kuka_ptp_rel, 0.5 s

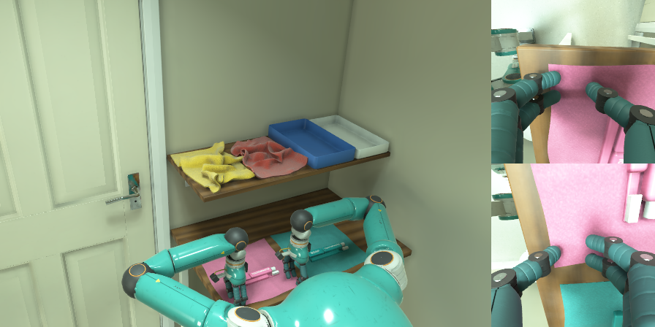R joints 107 67 -59 134 97 -95 95, 374 -132 17, 0 1 -100, 100 -5 0, 26, tips 0 -22 145, 12 21 146, -12 21 146. L joints 111 60 -63 130 -84 96 92, 385 100 17, 1 0 -100, 100 -5 1, 26, tips 0 22 146, 12 -21 147, -12 -21 146. Torso joints 311. Base. Camera -562 653 1069, 76 -46 -46, -50 -86 4

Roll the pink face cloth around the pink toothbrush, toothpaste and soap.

R: PTP_REL {A1 -0.08, A2 -0.06, A3 -0.07, A4 -0.43, A5 -0.19, A6 -0.01, A7 -0.40}
R: GRIP(17.5)
R: SET_thumb({thumb_x 0.0, thumb_y 3.7, thumb_z -0.1})
R: SET_index({index_x 0.0, index_y -5.4, index_z -0.2})
R: SET_middle({middle_x 0.0, middle_y -5.0, middle_z -0.8})
L: PTP_REL {A1 -0.11, A2 -0.04, A3 -0.08, A4 -0.35, A5 -0.21, A6 -0.03, A7 -0.35}
L: GRIP(16.5)
L: SET_thumb({thumb_x 0.0, thumb_y -5.0, thumb_z -0.1})
L: SET_index({index_x 0.0, index_y 5.8, index_z 0.0})
L: SET_middle({middle_x 0.0, middle_y 4.7, middle_z -0.2})
